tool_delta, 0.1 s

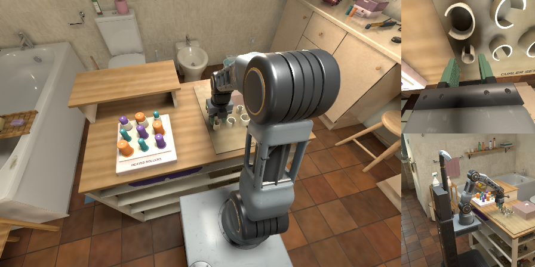R 72 547 458, -1 100 -1, 97 1 23, 41. Base. Camera 620, 0 82 57, 100 0 0

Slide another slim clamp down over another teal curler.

R500500510 B500500500
